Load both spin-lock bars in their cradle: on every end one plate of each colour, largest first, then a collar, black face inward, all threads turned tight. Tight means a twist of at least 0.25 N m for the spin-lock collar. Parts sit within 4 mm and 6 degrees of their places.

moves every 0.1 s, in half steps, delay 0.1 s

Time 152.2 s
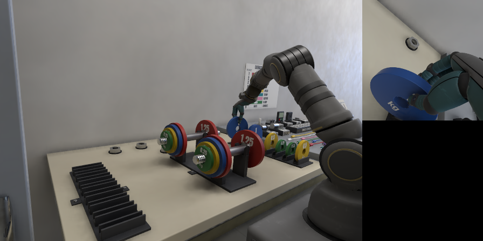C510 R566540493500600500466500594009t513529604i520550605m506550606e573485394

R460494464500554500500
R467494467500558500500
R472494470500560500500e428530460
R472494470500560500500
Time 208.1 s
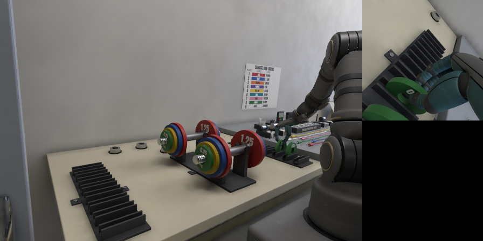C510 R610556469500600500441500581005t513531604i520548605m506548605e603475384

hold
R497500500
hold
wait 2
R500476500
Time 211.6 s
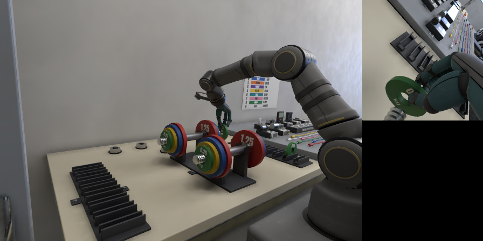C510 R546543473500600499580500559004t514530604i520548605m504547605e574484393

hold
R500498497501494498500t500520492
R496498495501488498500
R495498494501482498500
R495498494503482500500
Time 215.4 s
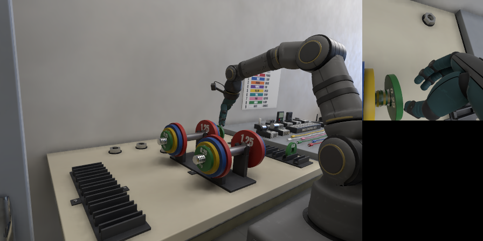C510 R546540471485594470505531595028t513519604i520560605m505560606e590478391

R493536500481440526500
R487536493487458518500
R479528485491478509500
R471518479496492505500e503504507
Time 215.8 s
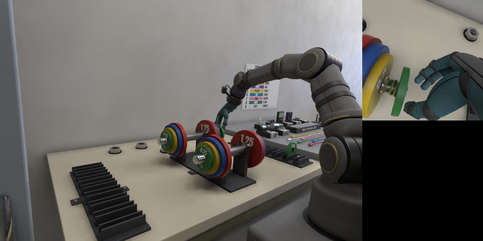C510 R545546471486587453463540584030t513518604i520560605m505561606e595485401

R466508475
R472502480
R482500487
R494500495
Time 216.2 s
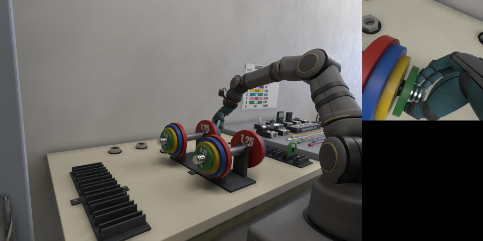C510 R539548467486586451460540582030t513518604i520560605m505561606e595485401

hold
hold
R514476508m501499499
R532450513501500498500t501502500i500498500
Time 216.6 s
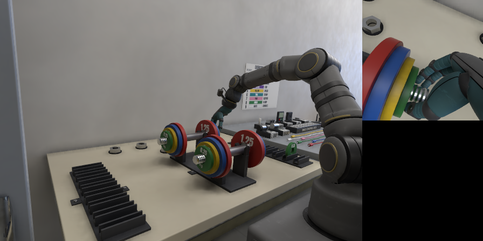C510 R539548467486586451460540582030t512518604i520560605m505561606e595485401

R563424506508496489500t501508499i500497500m500495499
R588410487514494478500t501512497i499495499m499493498
R607402468521490468500t501512497i499495499m499493498
R618404459523488465500t499498501i500499501m500499501
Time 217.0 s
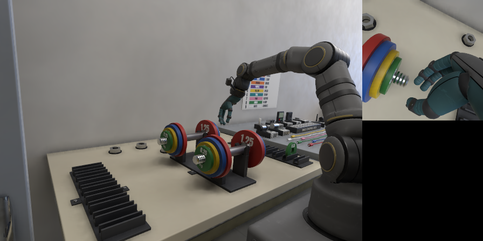C510 R551534467494589456461539584018t513526603i519557605m505557604e596481396

R630418456525486466500t499495501i501501500m500502501
R641436459527484470500t500502500i500498500m500499500
R652466464528480478500t500499500i500499499m500499500
R654498471528478485500t501507498i500495499m500496499
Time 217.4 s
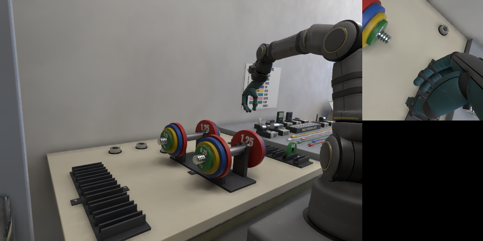C510 R578520459517595474459530586015t513527603i519555605m505555604e597471373

R652538484526478499500t499497502i501500501m500500501
R642570494525480510500t500502500i500499500m500499500
R626600507522482521500t500509498i499496499m500496499
R608614511518484526500t500497500i500501500m500500501
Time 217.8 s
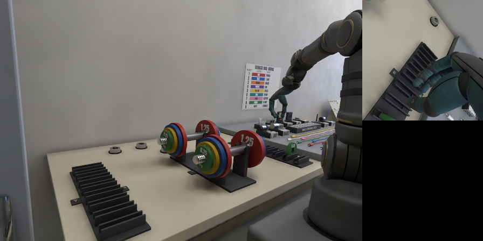C510 R604531458514599492447514584012t513529603i520553605m505553604e597470366

R585608515514488525500m500501501
R565588512512492521500t499492502
R536554509508494513500
hold
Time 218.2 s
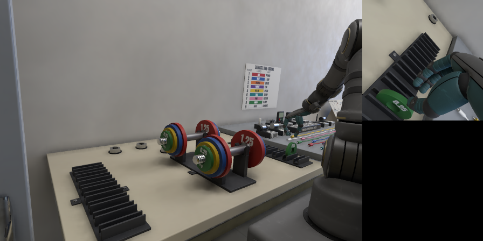C510 R617547460501600500441500581017t513524604i520555605m505554605e605472374

hold
hold
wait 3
R496498502
hold
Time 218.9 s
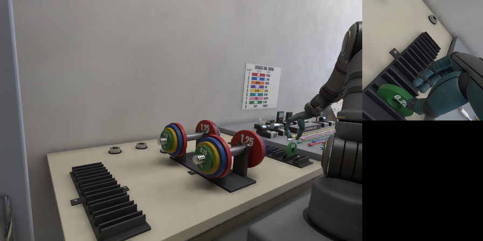C510 R617548460500600500440500580018t512524604i520555605m505554605e605472374

hold
hold
R500516500
R500534500
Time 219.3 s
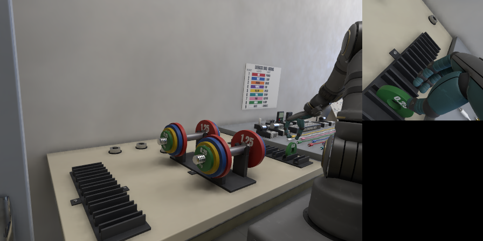C510 R617548460500600500440500580018t512524604i520555605m505554605e605472375

R500546500
R500544500
R500530500
hold
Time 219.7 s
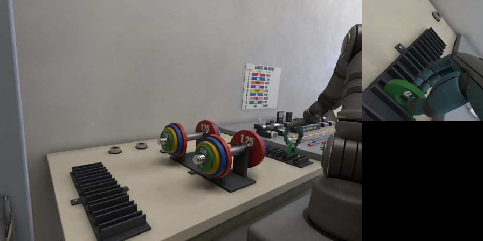C510 R617555460500600500440500580018t512524604i520555605m505554605e607473377

hold
R499500502t500503500i500498500m500497500
Rt500506500i500496500m500495500
Rm500495500
Rt500505500i500496500m500495500
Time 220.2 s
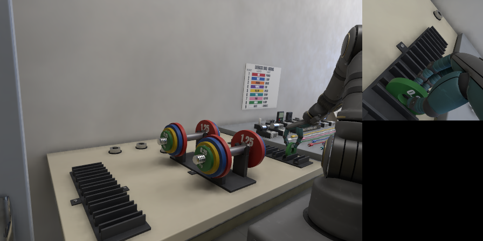C510 R617556460500600500440500580014t512526605i520553605m505552605e607473377

Rt500505500i500496500m500495500
Rt500499500i500496500m500499500
Ri500495500
Rt501507498i499498499m500496498
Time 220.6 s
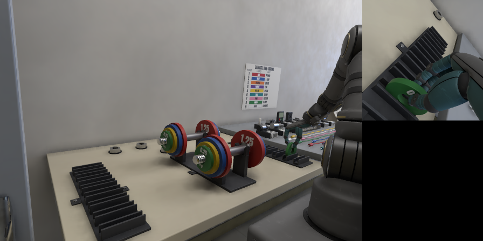C510 R617556460500600500440500580008t512528605i520549605m505549606e607473377

Rt502516495i499496498m500492497
Rt503524491i498493497m499489495
Rt502523490i498491496m499489494
hold
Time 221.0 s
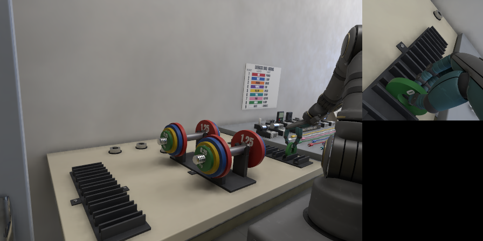C510 R617556460500600500440500580005t513531605i520548605m505548606e607473377

Ri498490496m500488494
Rt502521491
hold
hold
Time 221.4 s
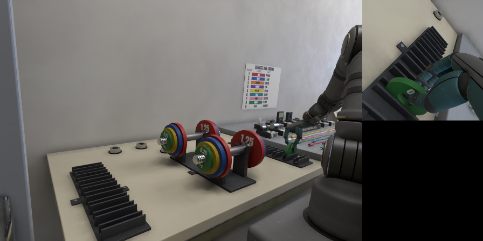C510 R617557460500600500440500580004t513531604i520548605m508548605e607473377

R500478500
R497456500500504500500
R485442494500516500500
R466444485500530500500
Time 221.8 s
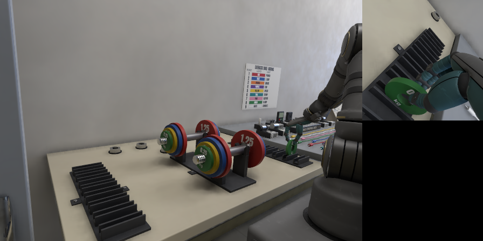C510 R616551460500600500443500582004t513531604i520548605m508548606e605472374

R447456474500546500500
R433468469499558502500
R430476464499564502500
R429480461500566500500e426504417
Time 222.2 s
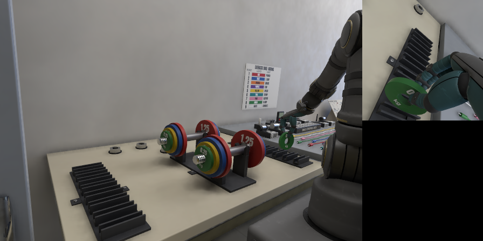C510 R605544454500600500473500596004t513531604i520548605m508548606e594470360

R432484461500568500500e417514423
R438490460500568500500i499492497m496487493e405524434
R442494461499568502500e396536442
R448498460499568502500
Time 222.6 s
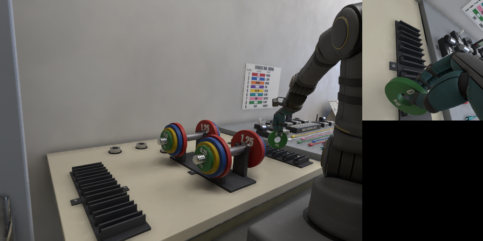C510 R595542448500600500509499600004t513531604i520548605m505548606e583472350

R449500458497568500500m501489495
R449502458498568499500
R449502458500568500500
R449502458500566500500
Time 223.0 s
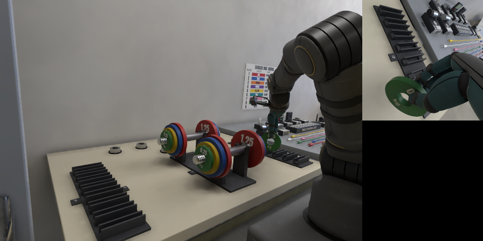C510 R585542440500600500550500587004t514531604i520549605m504547606e563482341

R453502459500562500500
R459500465499554502500e444566489
R474500478499536502500e465542497
hold
